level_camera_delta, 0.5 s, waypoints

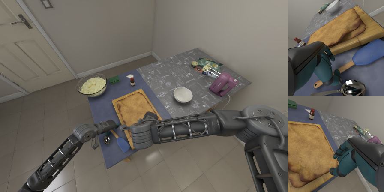R 19 546 196, 0 100 0, 39 0 92, 30, tips 15 24 124, 21 69 125, 4 70 125, -13 69 122. L -209 702 205, 0 100 0, -71 0 -70, 18, tips 17 -24 106, 17 -70 107, 6 -44 75, -10 -40 66. Base. Camera 1491, 0 82 58, 100 0 0

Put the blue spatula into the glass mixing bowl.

R500500500500500500499t500500500i500500500m500500500r500500500 L499538500500499500501t500500500i500500500m500500500r500500500
